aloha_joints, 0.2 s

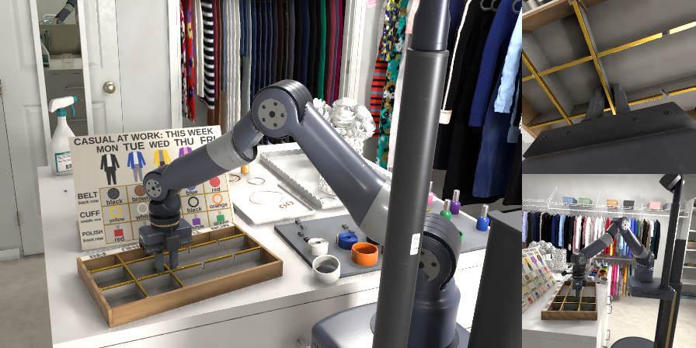R joints -42 57 64 0 59 33, 474 379 936, -1 0 -100, 16 -99 0, 20. Torso joints 580. Base. Camera -624 626 1592, 86 -37 -34, -39 -92 3
[-0.738, 0.992, 1.119, 0.005, 1.036, 0.579, 0.18, 0.580, 0.000, 0.000, 0.000]

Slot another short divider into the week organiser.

[-0.738, 0.991, 1.119, 0.005, 1.036, 0.579, 0.18, 0.580, 0.000, 0.000, 0.000]
